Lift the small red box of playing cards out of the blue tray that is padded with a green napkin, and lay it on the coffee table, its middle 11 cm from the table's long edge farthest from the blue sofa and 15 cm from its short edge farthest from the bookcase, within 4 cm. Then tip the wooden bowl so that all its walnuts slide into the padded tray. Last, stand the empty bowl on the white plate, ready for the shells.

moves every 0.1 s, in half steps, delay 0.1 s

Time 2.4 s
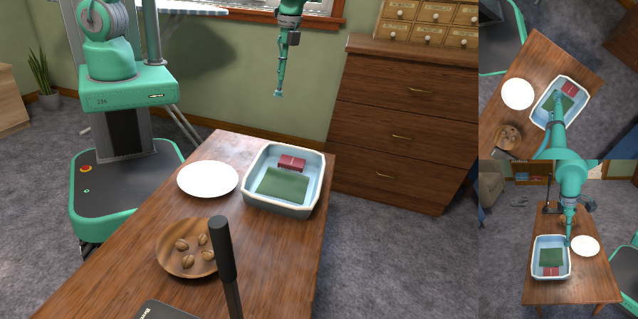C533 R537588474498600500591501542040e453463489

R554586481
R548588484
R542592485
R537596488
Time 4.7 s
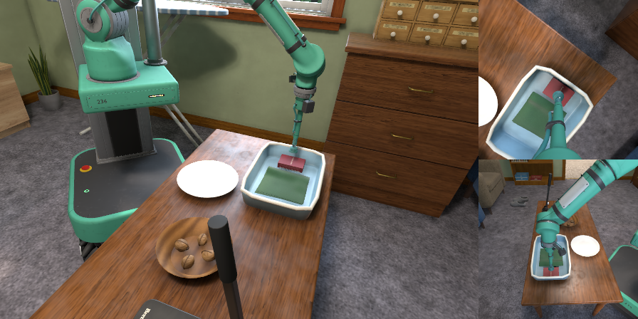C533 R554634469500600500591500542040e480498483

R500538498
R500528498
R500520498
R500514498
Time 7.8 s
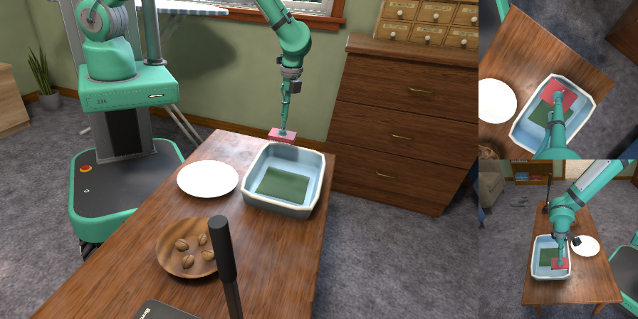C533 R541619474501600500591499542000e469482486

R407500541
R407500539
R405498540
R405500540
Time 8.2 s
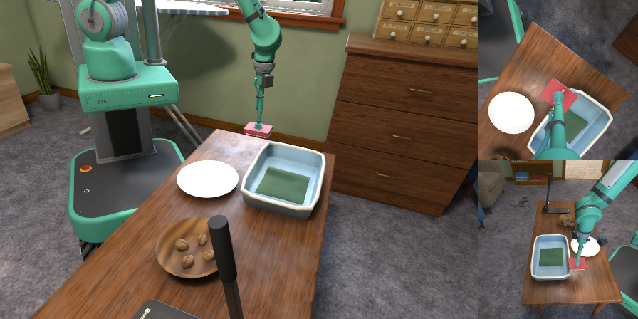C533 R520619483501600499591500542000e458472491

R407504539
R411512539
R424538533
R443566525
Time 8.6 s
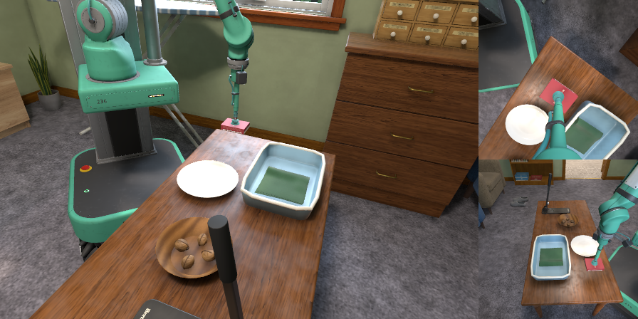C533 R500621491501600499591500542000e446465495

R468582513
R488584504
R498568500
R500548500
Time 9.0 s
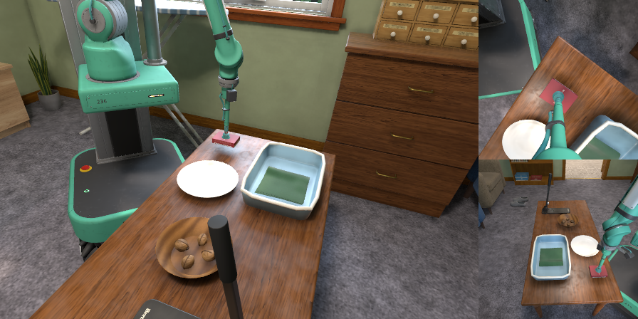C533 R494639494499600500591501542000e453474496

R502530500
R500522500500500498530
R500510498
hold
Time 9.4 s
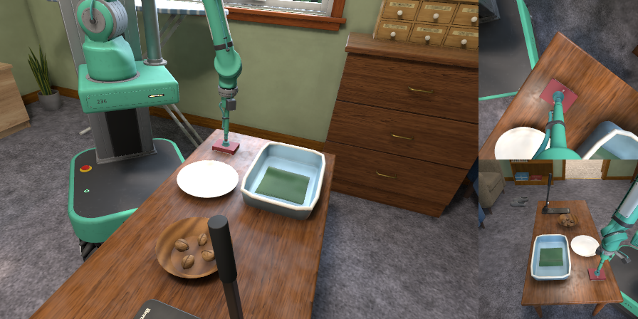C533 R494645494500600500591500542000e458480496

hold
hold
R500498500
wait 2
R500486500
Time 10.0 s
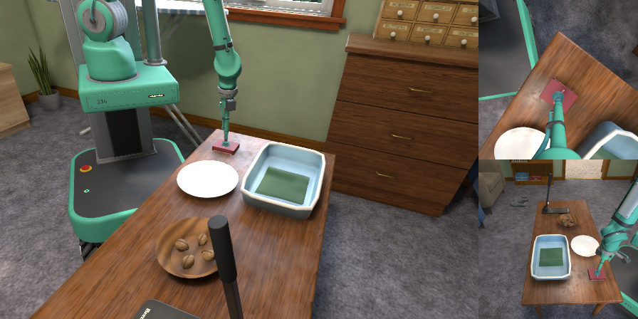C533 R494646494500600500591500542040e458480496

R500468498
R499440494
R497420484502502500500
R495416458506508499500
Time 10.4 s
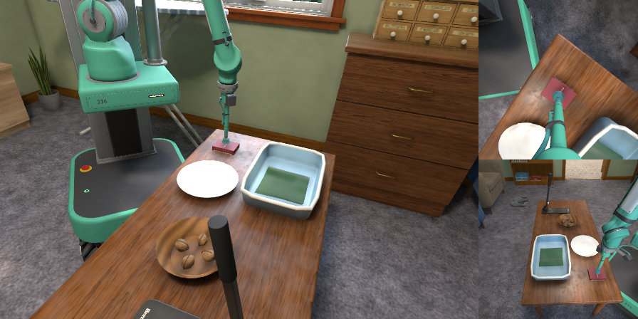C533 R494639494500600500591500542040e454475496

R495426432512518498500
R492452416515524495500
R491478408515526495500
R491492406517526495500
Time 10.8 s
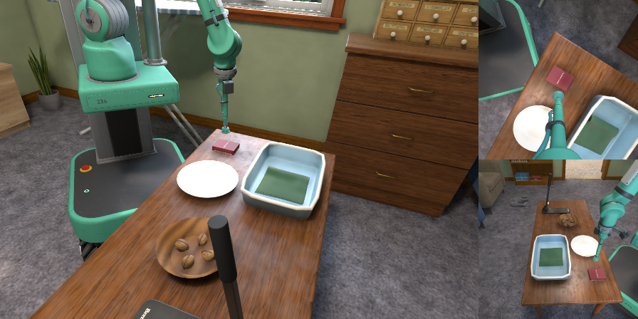C533 R493624480504600508595494530040e442465487

R493496406517528493500
R493498410517532493500
R494498414517532493500
R492496416519530493500
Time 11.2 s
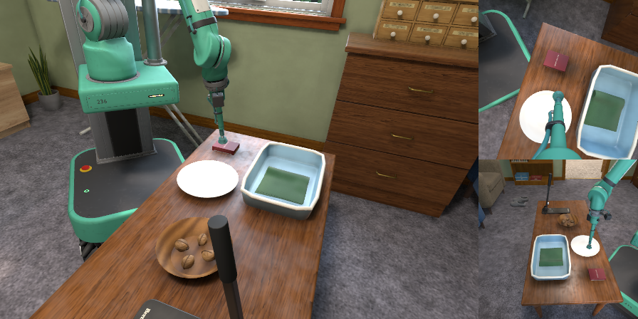C533 R492623460512597520599487507040e439468472

R493496420519530493500
R493498422517532493500
R493498422517532493500
R494496424519532493500
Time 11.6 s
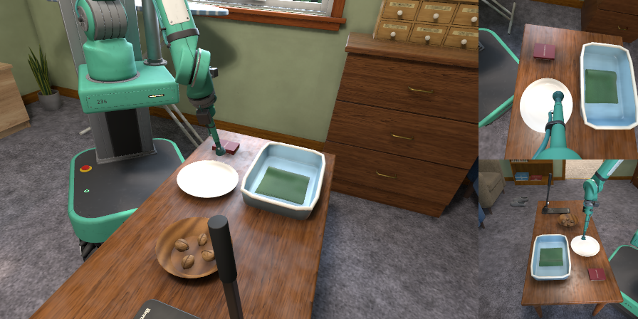C533 R491623442523592531597482482040e435473458

R494496424519532491500
R494496424519532491500
R494498424519532493500
R493498422519532493500
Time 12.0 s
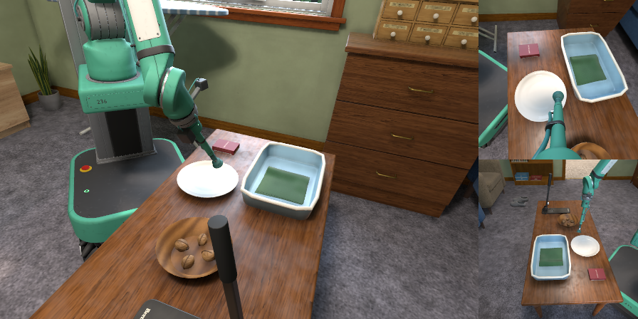C533 R490622425536585537588482456040e431479444

R493496422519532493500
R493496420517532491500
R494496416517532491500
R492496412519532493500
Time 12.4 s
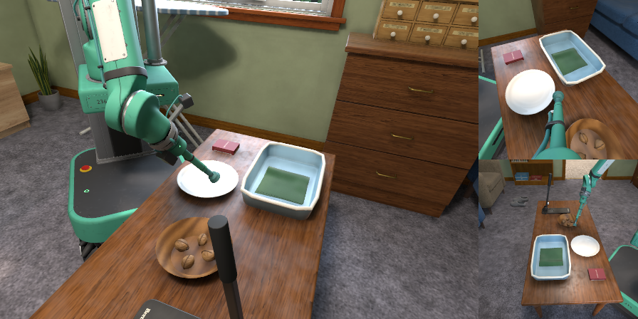C533 R489622408550577539574486434040e426487432

R493496408519532493500
R494502402519532491500
R497508397517530491500
R506528414515526493500
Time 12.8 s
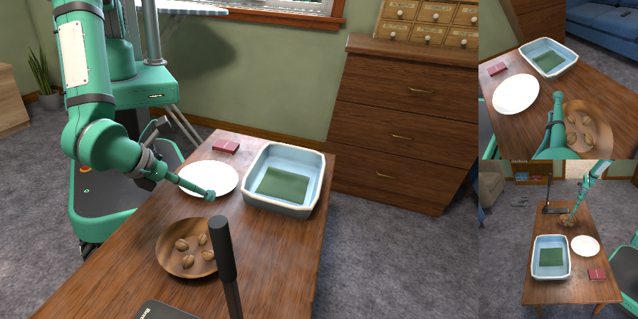C533 R487622387563568537556494417040e420498421

R521550440511522494500
R525552470505514495500
R519538493
R511518502
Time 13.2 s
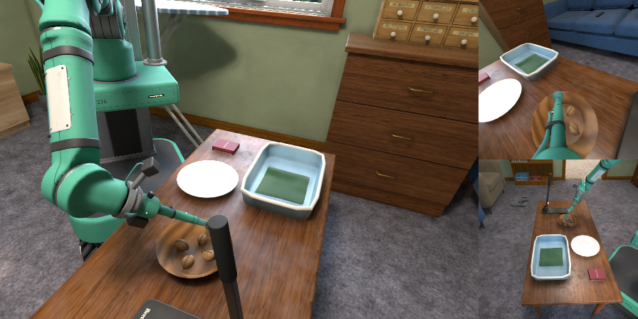C533 R491631373571562534543501410040e419515412

R503506504498502500500
hold
hold
hold
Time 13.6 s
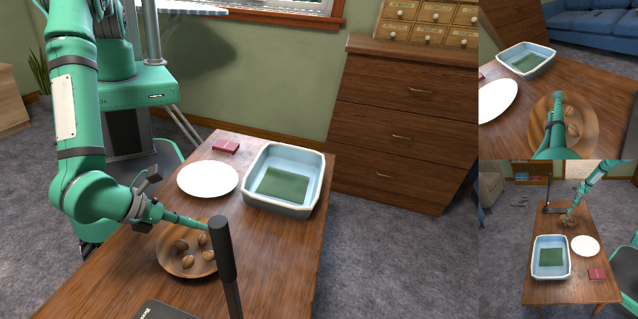C533 R492634373571562533542500409040e420516412

hold
hold
R499498504
hold
hold
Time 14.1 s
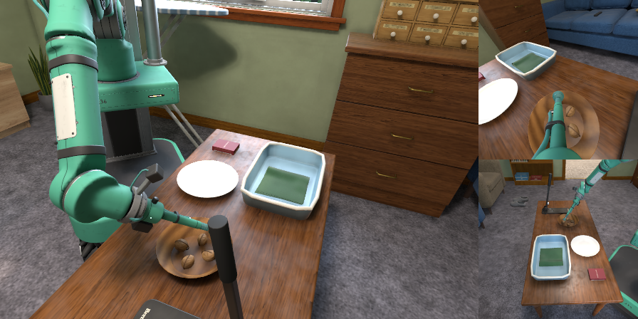C533 R492634374571562532541500409040e420516412

R503504504
R507514505
R511528506
R513534506
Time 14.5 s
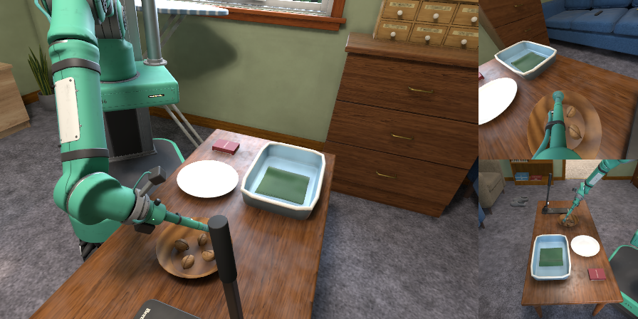C533 R493636374571562533542500409040e420517412

R513530506
R511520504
R509514507
R509510505
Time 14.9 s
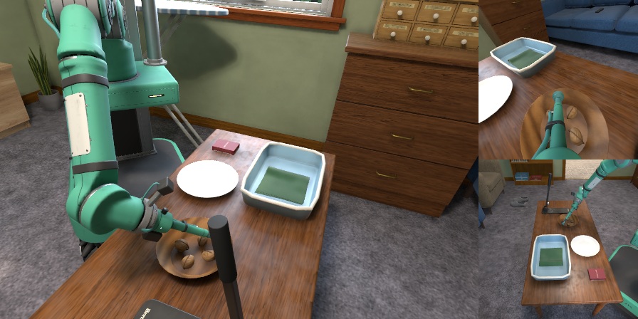C533 R496643375571562533542500409040e422523412

hold
R500500502
R500500502500500500460
hold
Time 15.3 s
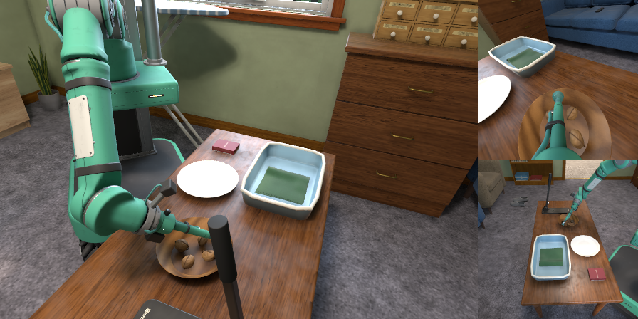C533 R497644376571562533542500409040e423524412

R500498500
hold
hold
hold
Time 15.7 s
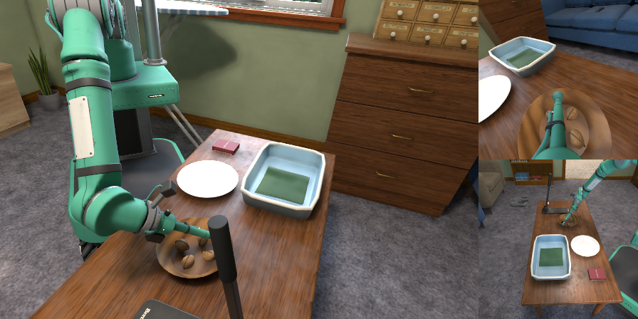C533 R497644376571562533542500409000e423524412

hold
hold
hold
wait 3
R500486500
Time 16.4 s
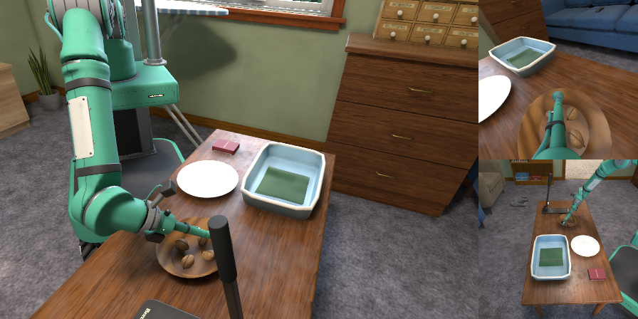C533 R497644376571562533542500409000e423524412

R502472502
R508450511501500496500
R519434527504500489500
R534432549508504485500
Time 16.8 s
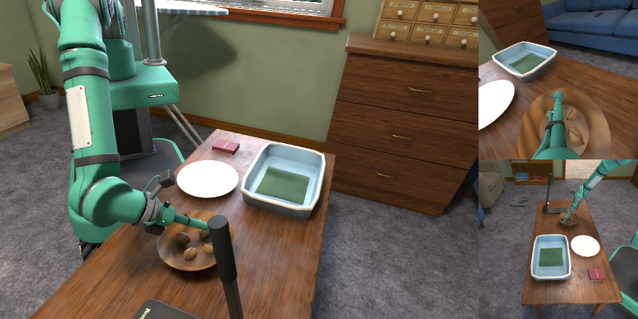C533 R498637378573560533541500409000e423520413

R549438567509506482500
R557448578507508483500
R560458583507508483500
R560466585506508485500
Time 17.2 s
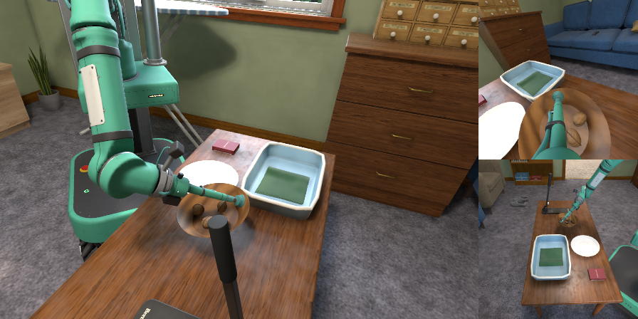C533 R509624393582548531536500407000e426509419

R562468585504510487500
R565468587504510489500
R563470587503510493500
R562474585502510498500
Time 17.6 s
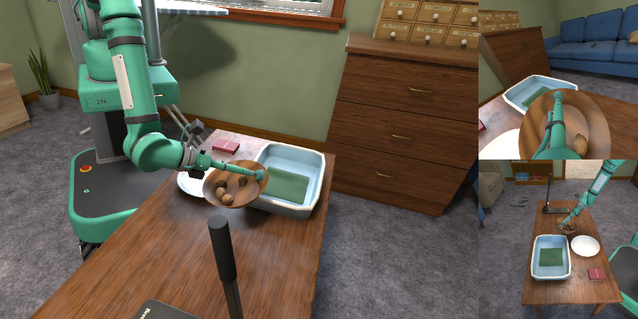C533 R522618412588539526528500404000e433503429

R565478587500510500500
R567484588500510500500
R567490588502510500500
R567494586504510501500
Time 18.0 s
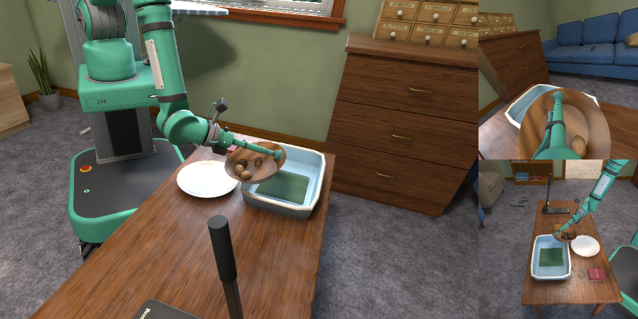C533 R537614431590538519520500402000e442496442

R567498586506510501500
R565500589508508501500
R565504589509506503500
R567506586511506502500
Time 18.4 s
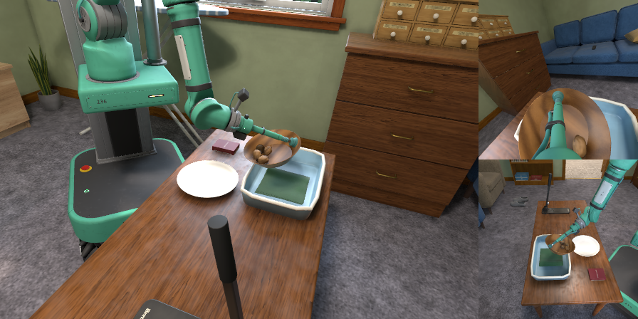C533 R551614450591538515514505401000e452495457

R566510584511506502500
R560512579508504501500
R552508573506502501500
R537506555504500501500
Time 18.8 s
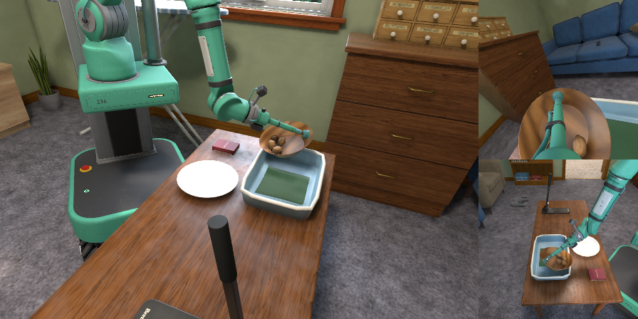C533 R564617469592537514510512401000e462497470

R524502533
R510500515
hold
R500498500
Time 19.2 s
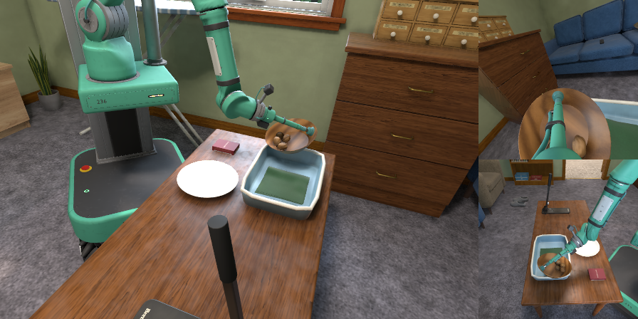C533 R569617475592537514510513401000e466499475

hold
R500498500502500502500
R500496498507498503500
R499496494512498502500
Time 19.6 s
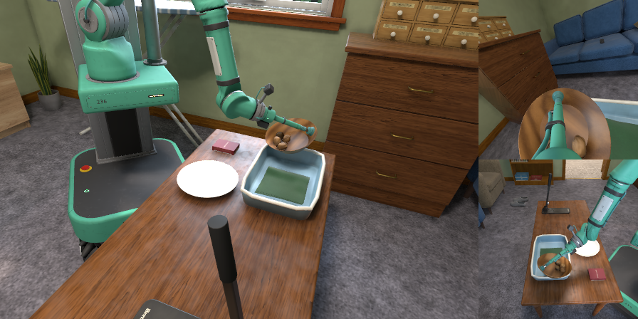C533 R569617475592537515510515402000e466499475

R498492490523496502500
R498490488531494503500
R494490489535494502500
R492492487537494502500
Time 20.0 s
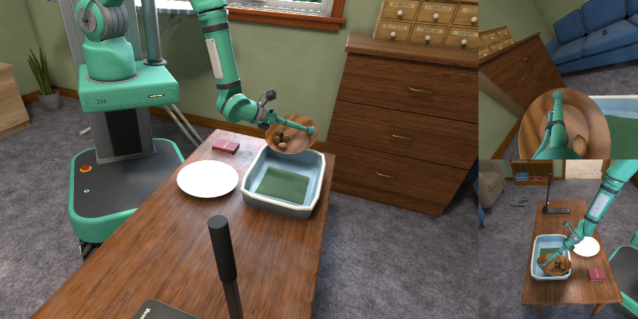C533 R569616473590535524512533406000e466499470

R490494487537494504500
R490492487535494506500
R490494487534494507500
R490496487534492507500
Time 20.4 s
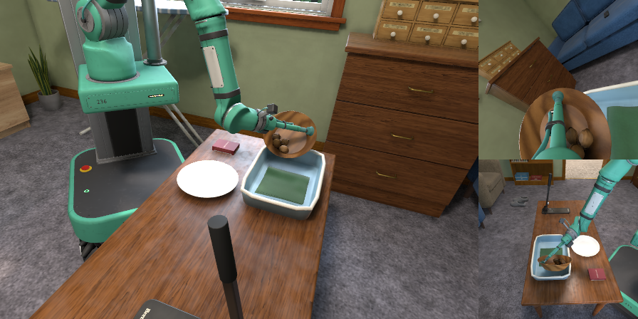C533 R567614470588530536514557419000e466503462

R490498487535492506500
R492496485534494507500
R493496485532494507500
R495496485530494507500
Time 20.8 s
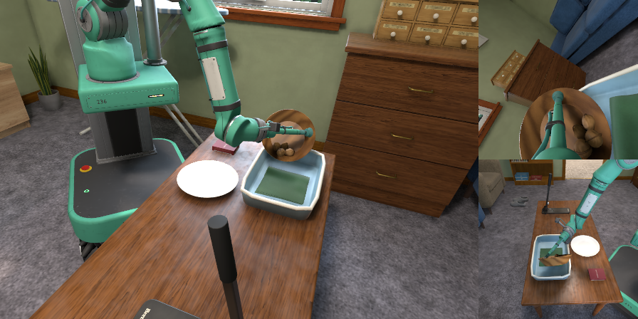C533 R565614467585524547514577437000e466508454

R498498486527494506500
R500498486527494506500
R501498484527496506500
R501498484527496504500
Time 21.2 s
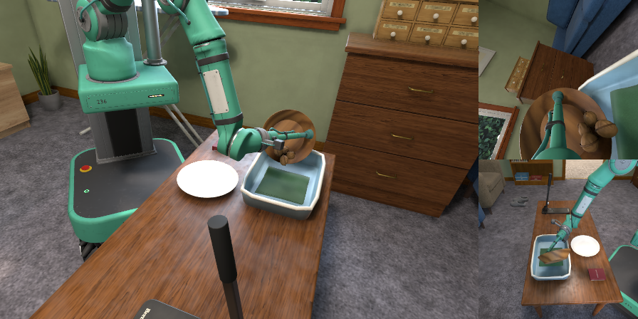C533 R564614464582516555512589456000e466515448

R501496484527496504500
R501498484527496506500
R501496482525496504500
R501496484525496504500
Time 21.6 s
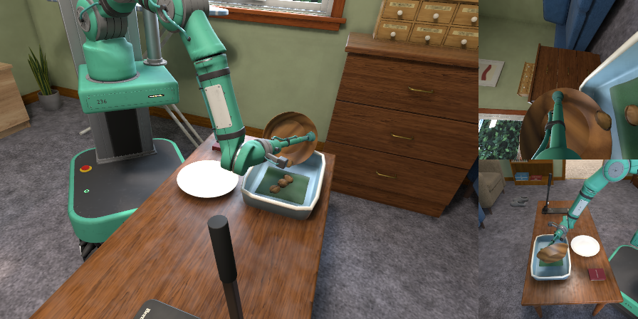C533 R565614460579508560509597476000e467523443

R502496486523498502500
R500496490516500501500
hold
R500498500502500500500
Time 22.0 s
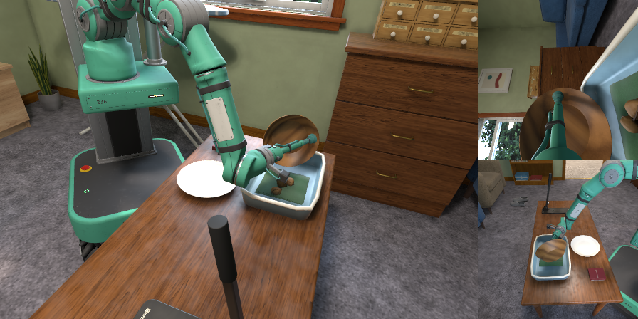C533 R565614456578500562508599490000e467530440

hold
hold
R498496500
hold
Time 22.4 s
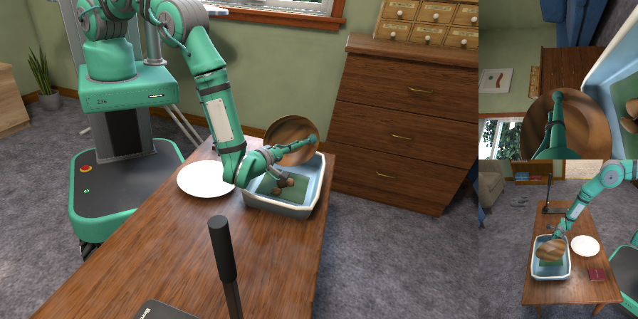C533 R565614456578500562508599490000e467531440

R500496502494498501500
R501494504486498500500
R499492504475498498500
R493494505469496497500
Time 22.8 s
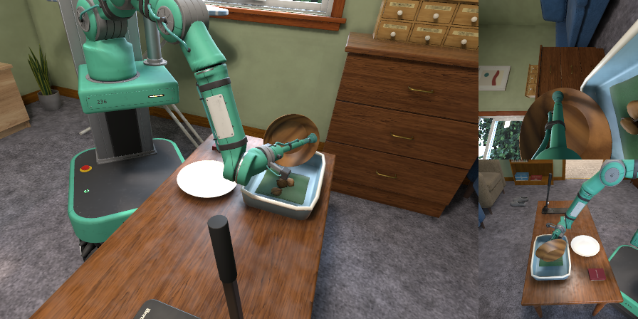C533 R565613457578504562509598483000e467529441

R482496503465496500500
R469498497464496500500
R454500493463496498500
R444500491463494498500
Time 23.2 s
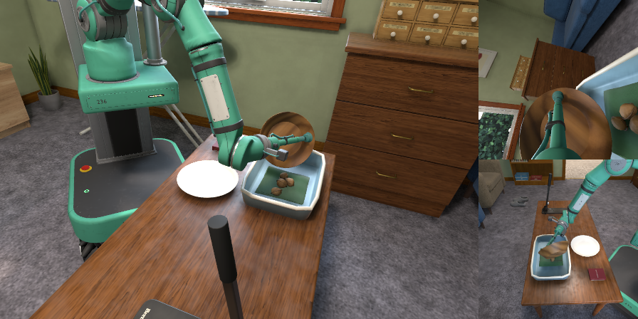C533 R560613456577519561512590458000e464518442

R431496489464494500500
R425494486464494500500
R419494485463494498500
R412498482465494498500
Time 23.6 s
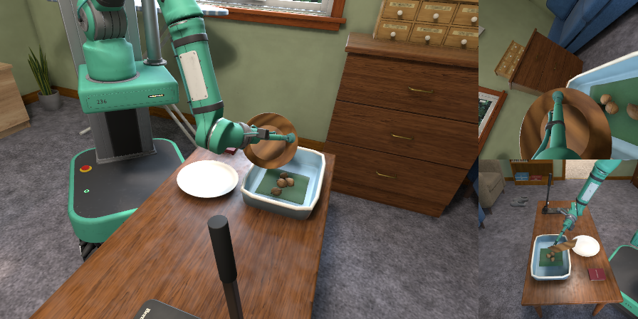C533 R545613453576533556515574435000e456504442

R410502482465496500500
R408510483464496500500
R410522482464494500500
R414532484464494500500
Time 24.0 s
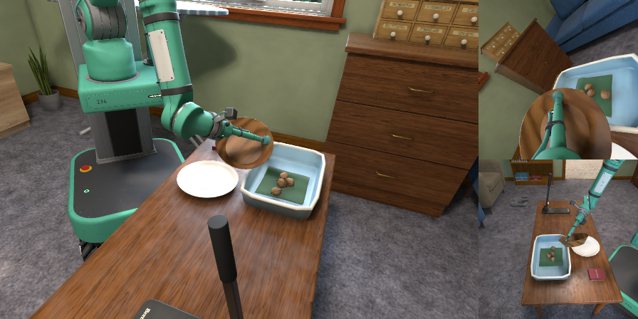C533 R524615449576546546518553417000e444492443

R419540485464496500500
R425546488465496500500
R436546490465496500500
R446542493464496500500
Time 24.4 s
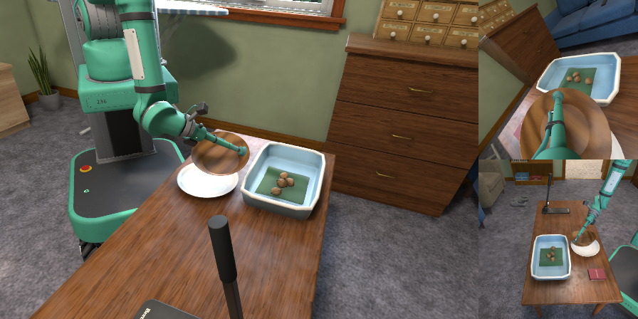C533 R507624446576555535522529407000e435490442

R459536497464496500500
R472530501465498500500
R486524500476498502500
R494520503486498502500
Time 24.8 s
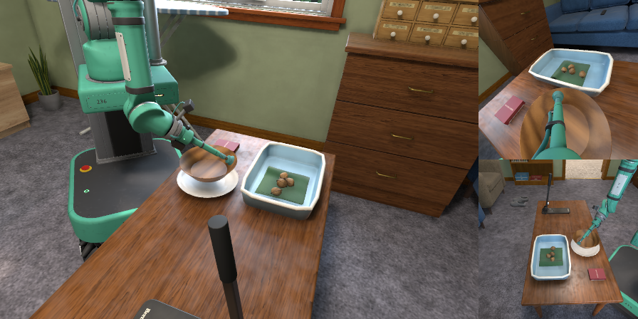C533 R499632445576561522525504403000e430491445

hold
R500502500
hold
hold
hold
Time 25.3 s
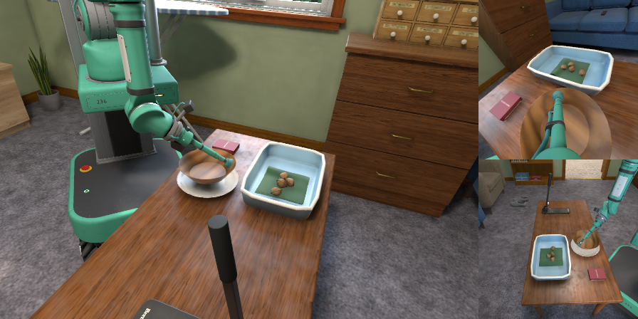C533 R499634445576562520525500403000e430492446

hold
R502500500
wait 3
R500512502
R500524502
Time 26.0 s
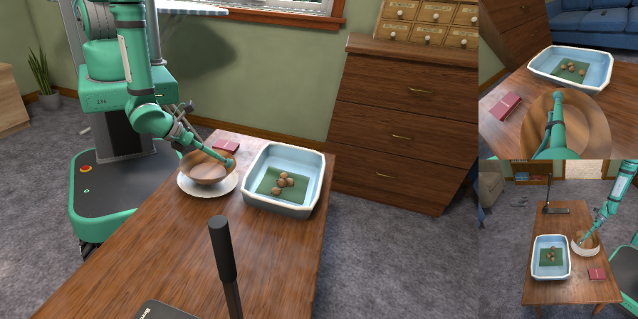C533 R499634445576562520525500403000e430492446

R500530500
R500528498
R500524500
R502516500
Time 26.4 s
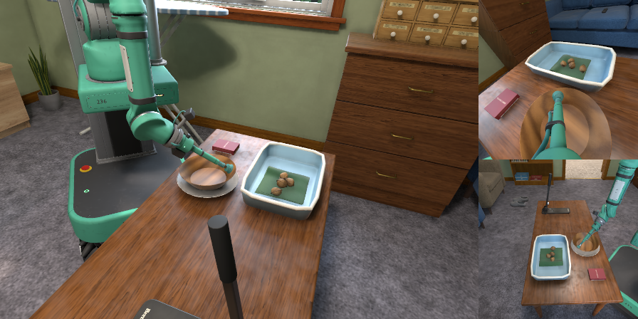C533 R499640445576562520526501403000e432498443

R500508502
hold
R500502500498500500500
hold
hold
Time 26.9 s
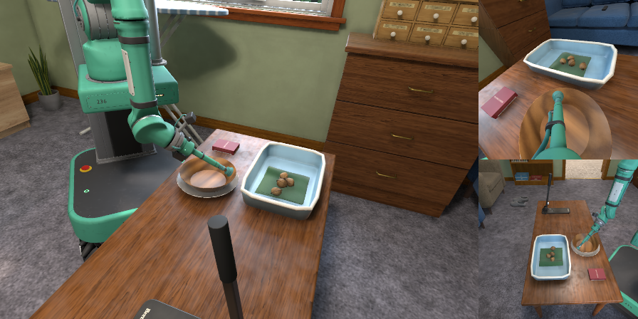C533 R499642445575563520525501403000e433499443

R500502502500500498530
hold
R500500502
hold
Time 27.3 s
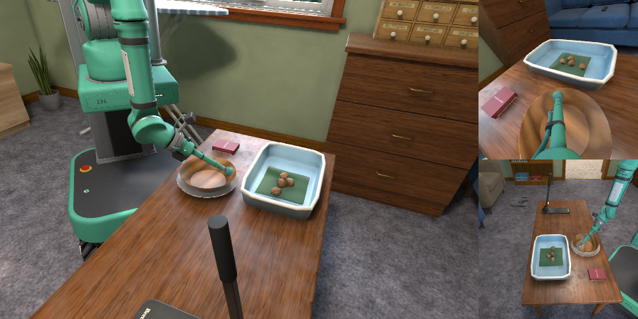C533 R499642445576562520525501403000e433500443

hold
hold
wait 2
R498496498
R493488497
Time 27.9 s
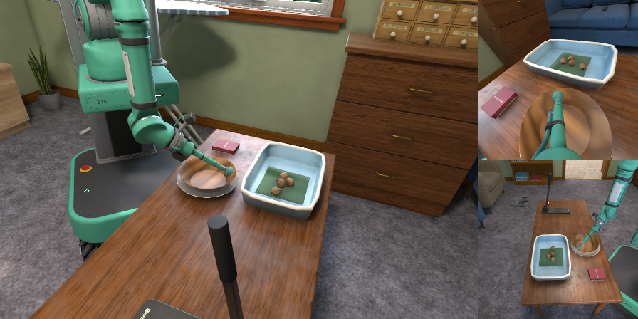C533 R499643445576562520525500403040e433500443

R487478496
R477460496
R471442495
R475420494
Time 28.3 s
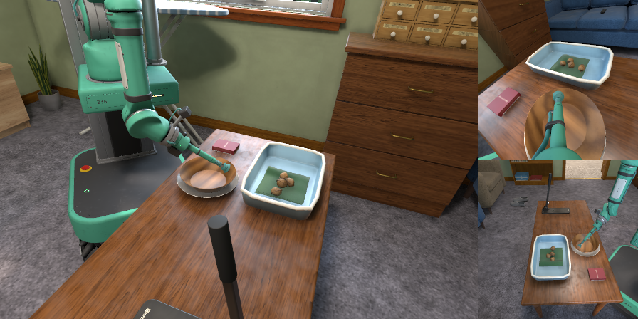C533 R495636444576562519525500403040e429495444

R481410495
R488414498
R492426499
R496446499
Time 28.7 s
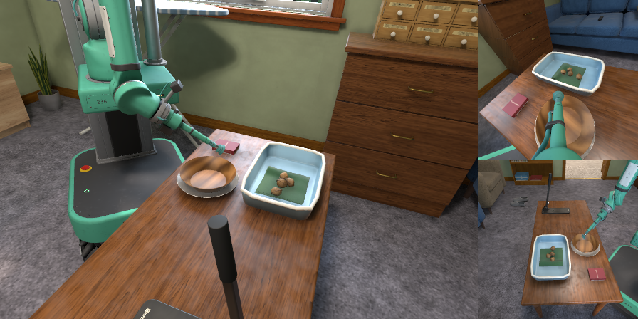C533 R492618443576562519525500403040e422479451

R496466499
R498484500
hold
hold
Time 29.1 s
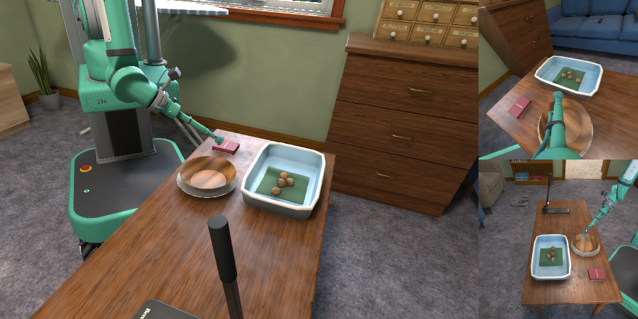C533 R491612443576562520525500403040e419473455

hold
hold
hold
hold
